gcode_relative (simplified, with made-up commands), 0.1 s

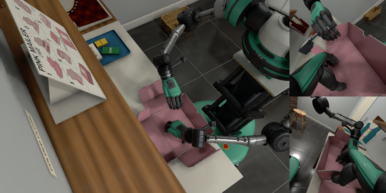R 435 -99 875, -8 23 -97, 22 95 21, 45, tips 14 16 124, 21 76 125, 4 76 125, -12 77 122, -27 79 109. L 511 28 817, 2 0 -100, -6 100 -1, 73, tips 15 -2 124, 21 -92 125, 4 -90 125, -12 -91 121, -27 -89 109. Base. Camera 876 306 1884, -27 -43 -86, -86 52 1

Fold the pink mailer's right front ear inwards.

T1 G91 G1 X-5.1 Y10.8 Z-1.3 A-0.1 B-0.1 C2.9 S41.9
T2 G91 G1 X0.0 Y0.0 Z0.0 A0.0 B0.0 C0.0 S72.2
